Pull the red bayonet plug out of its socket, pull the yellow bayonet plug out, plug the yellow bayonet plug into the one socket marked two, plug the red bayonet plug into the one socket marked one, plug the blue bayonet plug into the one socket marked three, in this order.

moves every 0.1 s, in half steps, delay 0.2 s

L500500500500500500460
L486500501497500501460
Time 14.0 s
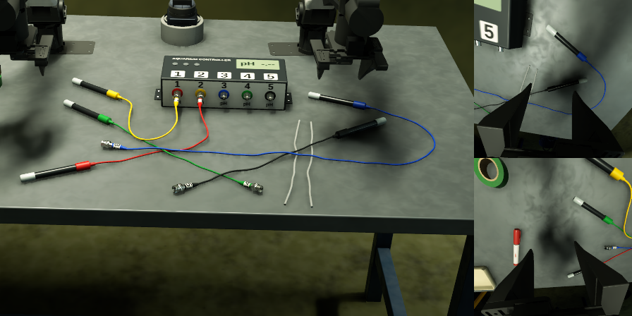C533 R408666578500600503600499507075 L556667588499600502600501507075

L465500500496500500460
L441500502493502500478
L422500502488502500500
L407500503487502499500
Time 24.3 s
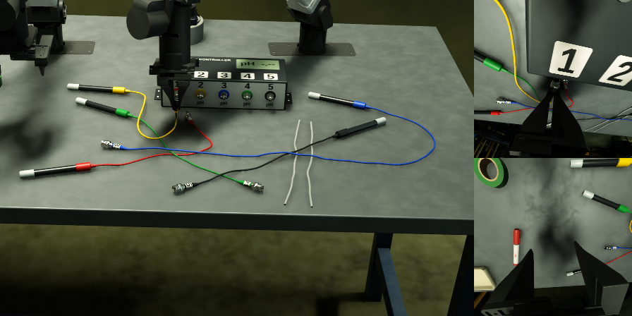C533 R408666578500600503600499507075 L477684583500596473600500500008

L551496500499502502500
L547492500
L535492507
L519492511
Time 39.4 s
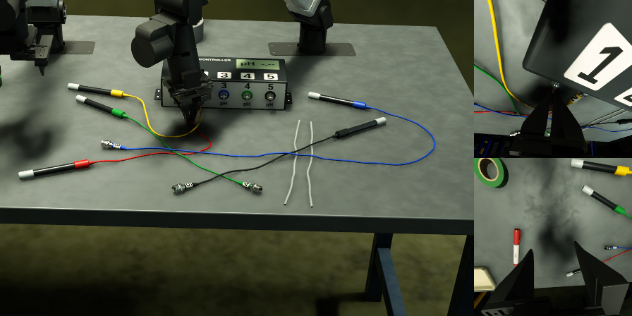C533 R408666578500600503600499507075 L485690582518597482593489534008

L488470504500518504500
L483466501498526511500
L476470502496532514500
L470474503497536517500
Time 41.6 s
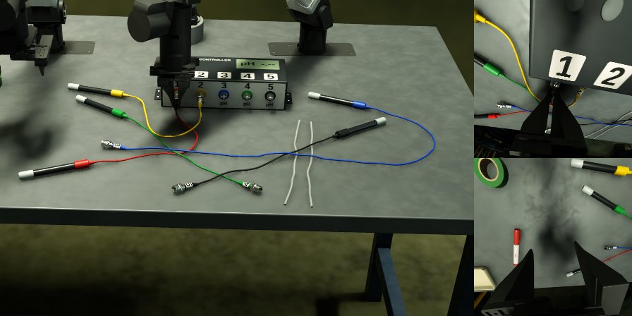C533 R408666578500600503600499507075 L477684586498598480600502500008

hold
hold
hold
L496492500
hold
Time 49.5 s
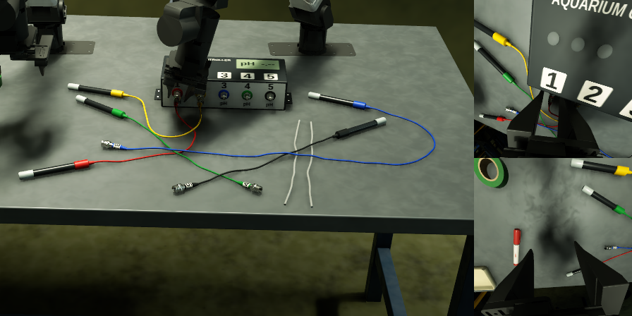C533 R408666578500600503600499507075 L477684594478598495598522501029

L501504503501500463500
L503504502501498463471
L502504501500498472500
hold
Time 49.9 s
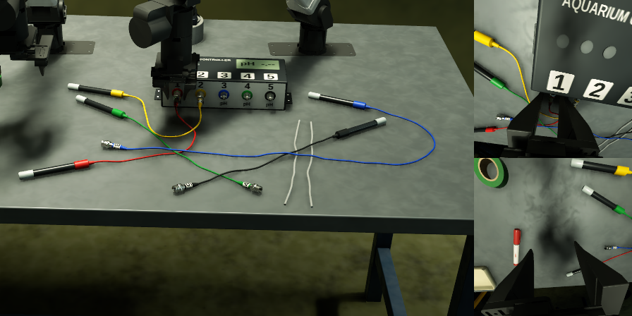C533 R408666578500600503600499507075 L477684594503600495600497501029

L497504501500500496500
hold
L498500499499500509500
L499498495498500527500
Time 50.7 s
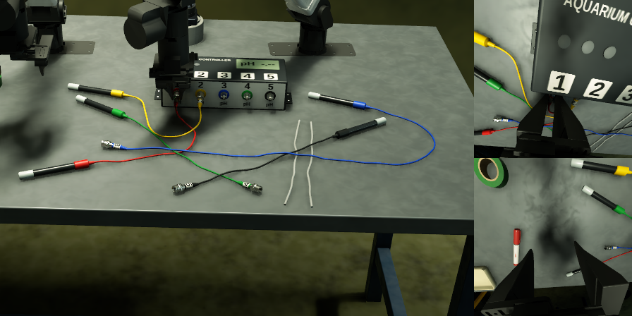C533 R408666578500600503600499507075 L477684593495600495600505501013

L499496497497502540500
L499496497497502540500
L499496497497502540500
L500496496497502540500
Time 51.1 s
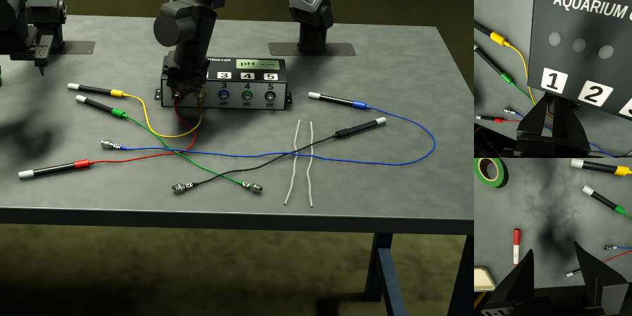C533 R408666578500600503600499507075 L477683593469595494595531502013

L502496497497502540500
L502496497495502539500
L502492480489500531500
L504488458481496516500
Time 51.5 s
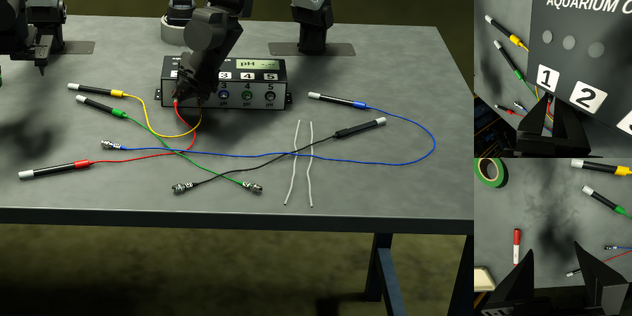C533 R408666578500600503600499507075 L477683593445583494583556502013

L505486449478494505500
L505486449
hold
hold
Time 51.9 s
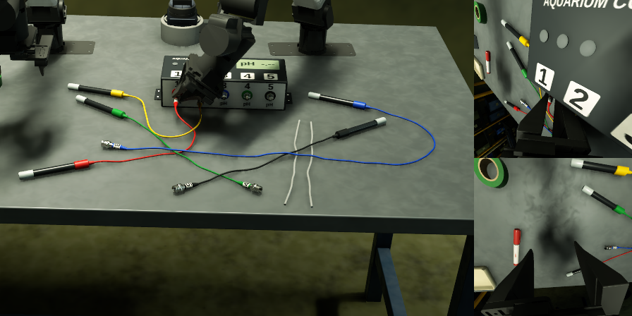C533 R408666578500600503600499507075 L477683593438578493578562501013

L503486453
L505488473488498504500
L506492494496502502510
L507494497498502503500
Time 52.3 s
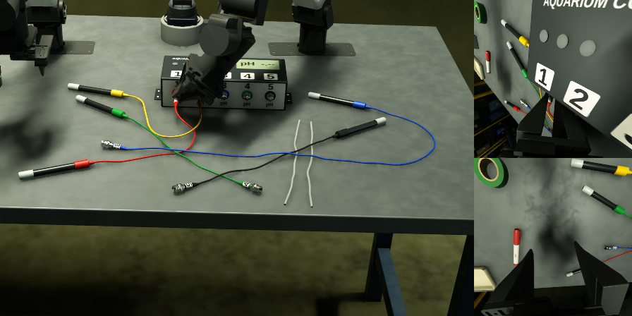C533 R408666578500600503600499507075 L477683593438578494578563501013

hold
L505494491
L501494494
L499498486497500501500
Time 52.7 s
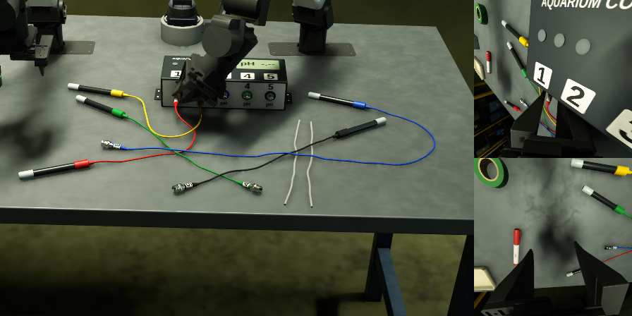C533 R408666578500600503600499507075 L478683593437578495578563501023

L498498476499500497500
L498492476499502486500
L499488486499502471500
L501484487503494464500
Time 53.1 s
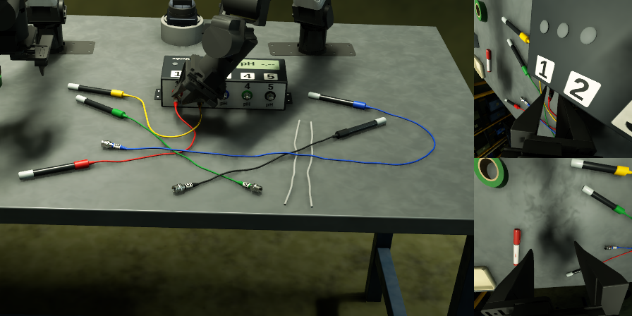C533 R408666578500600503600499507075 L477682590440580495580560501023

L496486484509486466500
L488490477512476477500
L481494473512468488500
L481496465513462498500
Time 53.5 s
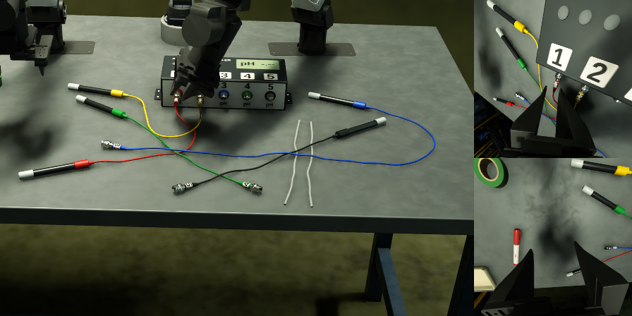C533 R408666578500600503600499507075 L476679587458590494590543510023

L480498460512460503503
L475500464511462504500
L475500464510462506500
L474502466512462507500
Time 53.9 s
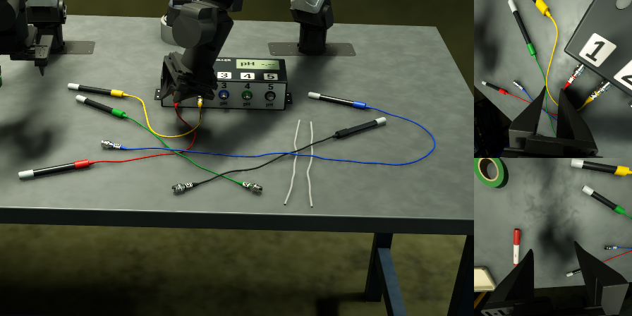C533 R408666578500600503600499507075 L472678580459591490584542536026

L471502466512464507500
L470502468511464504500
L471500466510462506500
L472502469512462507500
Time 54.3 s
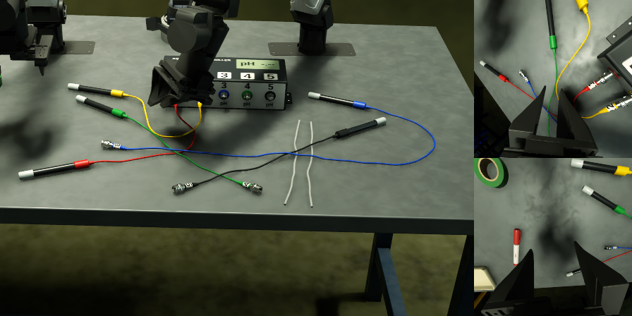C533 R408666578500600503600499507075 L467678574458590487570541559026

L472502469512464507500
L473504467512464507500
L473504467510464506500
L475508468514462504500
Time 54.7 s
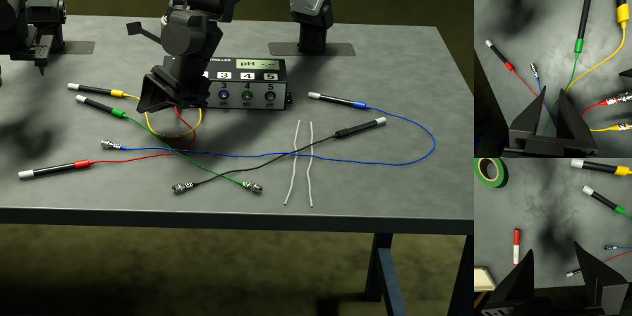C533 R408666578500600503600499507075 L462677568457589484550539577026

L475512468514462504500
L476518469515464502500
L478524470514466499500
L480526474513470498500
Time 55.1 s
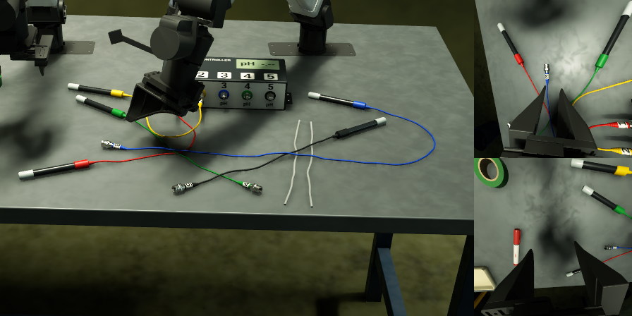C533 R408666578500600503600499507075 L457679562459589482528532591026

L486524480511478497500
L493518489507488497500
L496510495504494498500
hold
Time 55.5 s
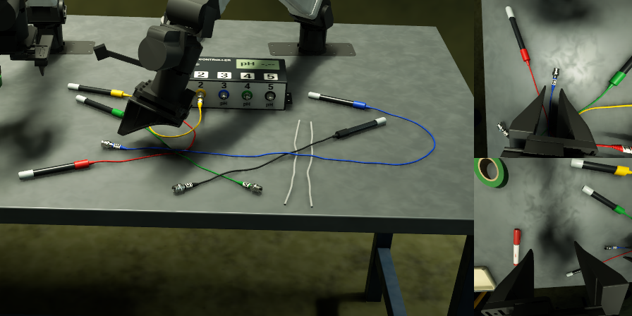C533 R408666578500600503600499507075 L454682558462591481514525596026

hold
hold
L495518504503504499497
L490530505504506498497
L486536503
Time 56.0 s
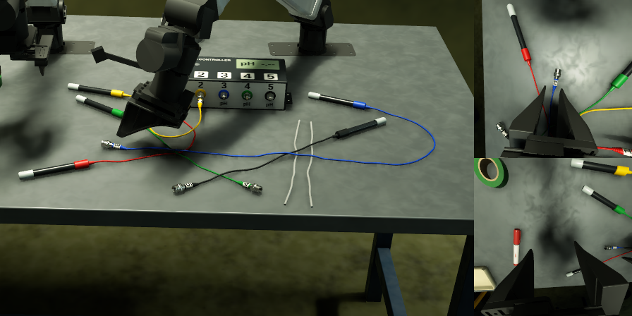C533 R408666578500600503600499507075 L454682558462591482513525596026

L487530499
L490524497
L493518496
L495512497
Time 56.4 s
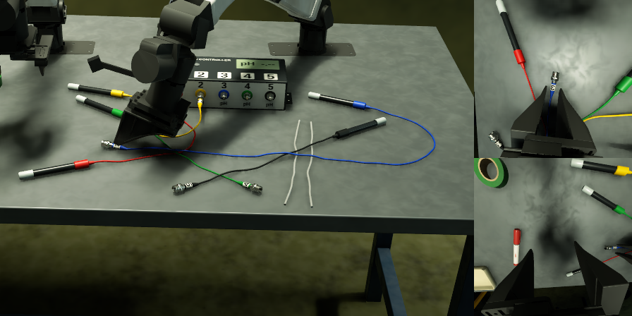C533 R408666578500600503600499507075 L452688558463591484516523596023

L497508498500500500477
hold
L497508501500500500500
hold
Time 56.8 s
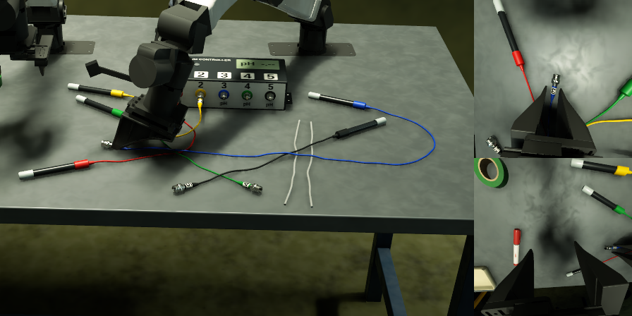C533 R408666578500600503600499507075 L451689558462591484516523596010

hold
hold
hold
hold
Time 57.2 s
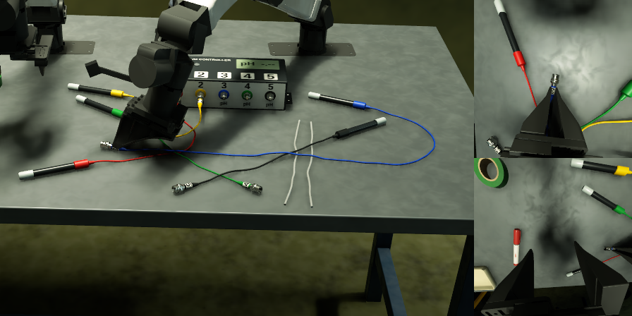C533 R408666578500600503600499507075 L451689557462591483516524596008

hold
L511486502499506502500
L524466503495512504500
L533456511490522505500
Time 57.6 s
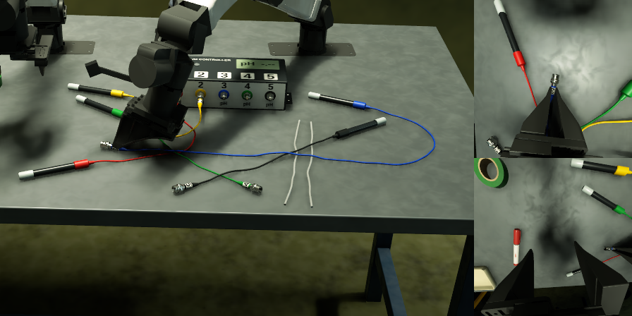C533 R408666578500600503600499507075 L452689557462591483516524596008

L541458513485528510500
L547464514481534512500
L552472518483536513500
L553478520483536513500
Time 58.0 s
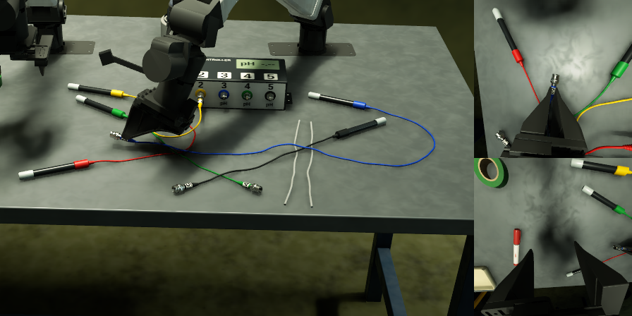C533 R408666578500600503600499507075 L458683559456588484529531591008

L554484523484536511500
L553488525484536511500
L553488525484536511500
L553488527485536510500
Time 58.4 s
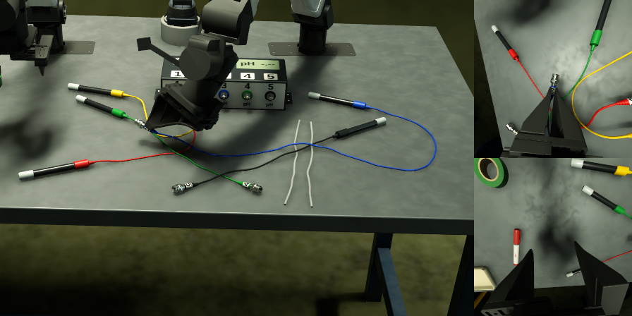C533 R408666578500600503600499507075 L469681564446584487548542577008

L555488528487536511500
L553488527487536511500
L553488527486536512500
L552488526484536511500
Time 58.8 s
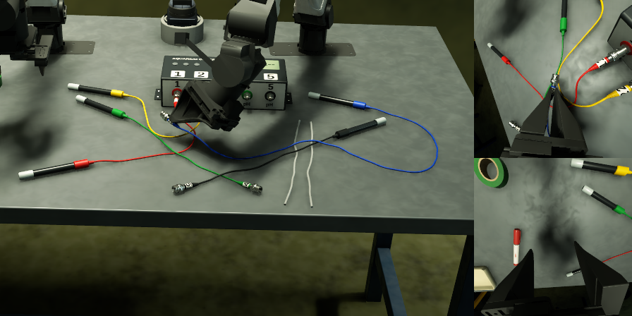C533 R408666578500600503600499507075 L480680569439579494561552559008

L555490526485534510500
L553494525487536511500
L550496525487536511500
L544500524486536512500
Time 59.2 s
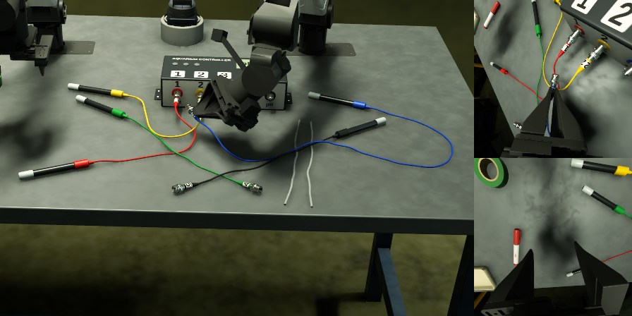C533 R408666578500600503600499507075 L490680574434575502570561538008

L538506525487536511500
L526516530487536511500
L515520533489534510500
L511516528490524508500
